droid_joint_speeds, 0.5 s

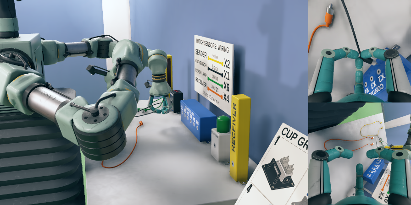R joints 67 55 -51 133 137 -79 53, 332 -84 248, -13 77 -63, 76 48 43, 34, tips 0 -25 133, 22 12 133, -22 12 133. L joints 88 43 -99 87 -125 95 74, 566 285 57, 7 5 -100, 54 84 8, 7, tips 0 11 133, 10 -6 132, -9 -7 133. Torso joints 395. Base. Camera 241 -1176 530, 19 94 -27, 98 -20 -3

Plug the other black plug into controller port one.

[0.00, 0.00, 0.00, 0.00, 0.00, 0.00, 0.00, 0.76, 0.000, 0.000, 0.000, 0.000, 0.000, 0.000, 0.000, 0.000, 0.000, -0.04, -0.05, 0.01, -0.13, 0.01, -0.03, 0.00, 0.97, 0.000, 0.000, 0.000, 0.000, 0.000, 0.000, 0.000, 0.000, 0.000, 0.000, 0.000, 0.000, 0.000]
